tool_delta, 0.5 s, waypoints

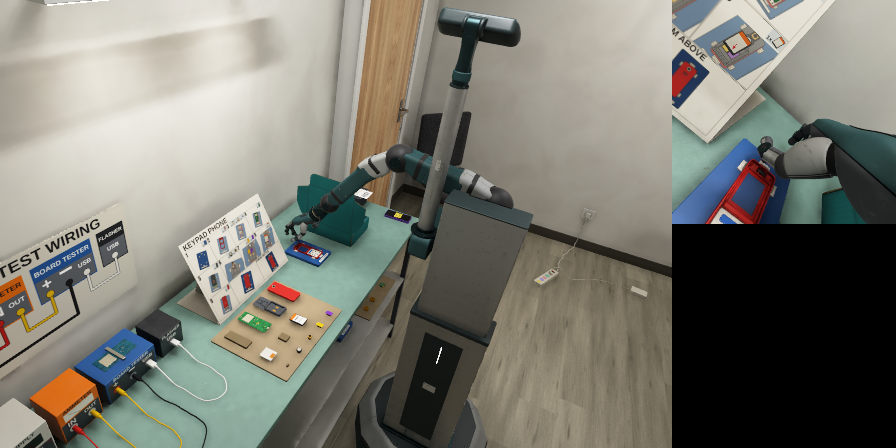R -51 1101 1550, -1 100 -2, -88 -1 48, 16, tips 56 57 104, 16 108 118, 4 68 119. Base. Camera 1150, 5 55 84, 100 -9 0

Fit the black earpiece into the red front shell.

R500500500500500500503t503537475i503511500m500559501 B500500500
